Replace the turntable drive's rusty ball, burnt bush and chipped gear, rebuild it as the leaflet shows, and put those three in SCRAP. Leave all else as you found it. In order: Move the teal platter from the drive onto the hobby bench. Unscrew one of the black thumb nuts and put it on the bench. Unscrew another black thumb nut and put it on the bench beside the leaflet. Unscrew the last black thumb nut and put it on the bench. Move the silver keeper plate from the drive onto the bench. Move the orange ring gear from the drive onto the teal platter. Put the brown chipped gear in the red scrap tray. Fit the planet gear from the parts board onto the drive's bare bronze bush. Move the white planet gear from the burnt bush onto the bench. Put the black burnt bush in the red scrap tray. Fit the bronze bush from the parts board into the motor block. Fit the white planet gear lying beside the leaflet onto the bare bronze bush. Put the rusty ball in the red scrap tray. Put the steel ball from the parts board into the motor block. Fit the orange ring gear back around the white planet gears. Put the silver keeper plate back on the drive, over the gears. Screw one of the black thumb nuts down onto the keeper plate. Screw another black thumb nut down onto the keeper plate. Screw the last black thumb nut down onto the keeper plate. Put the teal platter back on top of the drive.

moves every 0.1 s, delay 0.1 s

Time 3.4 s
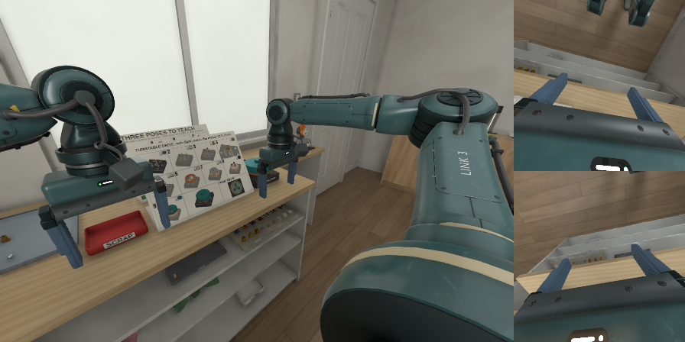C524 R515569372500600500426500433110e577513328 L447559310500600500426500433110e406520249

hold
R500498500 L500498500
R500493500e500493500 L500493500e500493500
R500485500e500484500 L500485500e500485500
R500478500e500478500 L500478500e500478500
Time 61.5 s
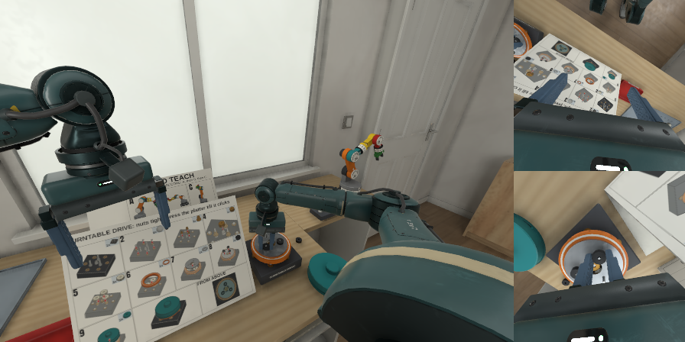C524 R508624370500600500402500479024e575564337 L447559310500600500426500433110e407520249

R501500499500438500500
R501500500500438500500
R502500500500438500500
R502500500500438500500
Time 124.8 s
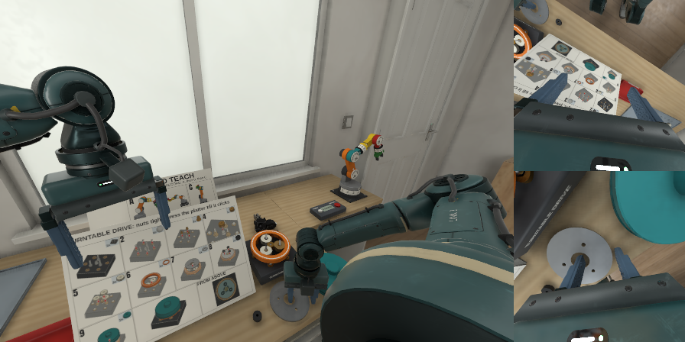C524 R532643339500600500600500494054e594548324 L447559310500600500426500433110e406520249

R488469521500526500500
R483464530500538501500
R479463535500545501500
R478465537500547500500
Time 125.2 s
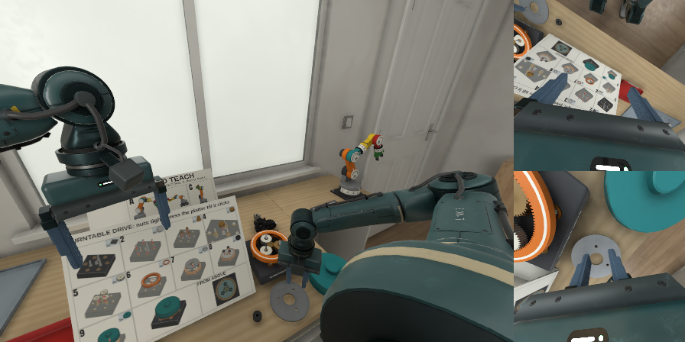C524 R527629348500600500589500454032e593549325 L447559310500600500426500433110e406520249

R480471534499545500500
R484482527500535500500
R489493518500523500500
R495499509500512500500
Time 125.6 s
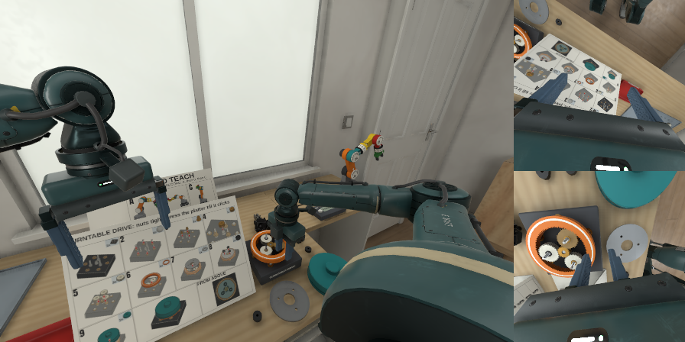C524 R520619360500600500553500415032e588556329 L447559310500600500426500433110e406520249

R499500503
hold
hold
R499512501501499500500
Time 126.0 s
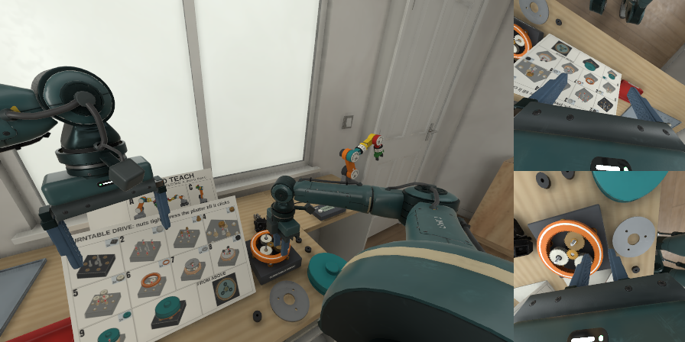C524 R519619363500600500544500410032e586558331 L447559310500600500426500433110e406520249

R499524502
R499526502
R500519501
R500512500
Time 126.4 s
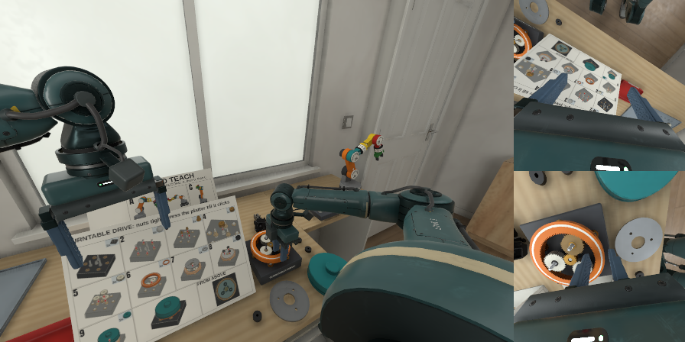C524 R518627363500600500544500410032e585561331 L447559310500600500426500433110e406520249

R500506500500500500479
R500502500
R500501500
hold
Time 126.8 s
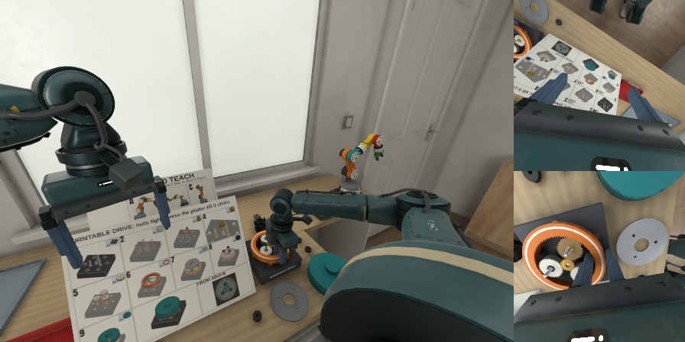C524 R518630363500600500544500410018e585561331 L447559310500600500426500433110e406520249

hold
hold
R500499500500499500492
R500494500
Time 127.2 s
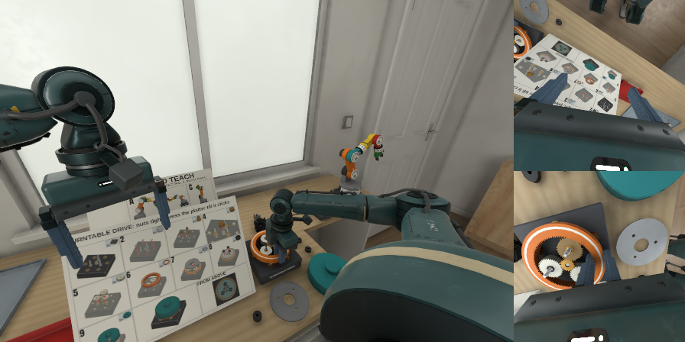C524 R518629363500600500545500411018e585561331 L447559310500600500426500433110e406520249

R499486500
R499475500
R501469499500502501500
R511471494500511500500
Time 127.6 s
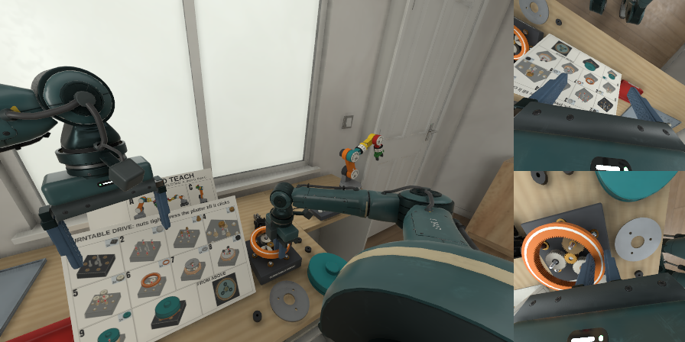C524 R518621363500600500544500410018e586558331 L447559310500600500426500433110e406520249

R524476488500521500500
R538485481500533500500
R548493476500542501500
R552503473500546500500e527443461
